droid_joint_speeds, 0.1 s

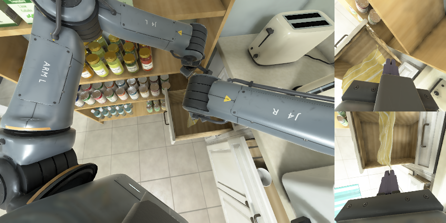R joints 120 2 -113 108 -73 10 -37, 440 -15 935, 25 -16 -95, 71 -64 29, 2. L joints 117 18 -127 90 -57 1 -122, 631 142 934, 42 6 -90, 89 -23 40, 2. Torso joints 562. Base. Head 31 69. Camera 208 29 1429, 31 19 -93, 52 -85 0

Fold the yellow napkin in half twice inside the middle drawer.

[0.00, 0.00, 0.00, 0.00, 0.00, 0.00, 0.00, 1.00, 0.00, 0.00, 0.00, 0.00, 0.00, 0.00, 0.00, 1.00, 0.000, 0.000, 0.000, 0.00, 0.00, 0.00]
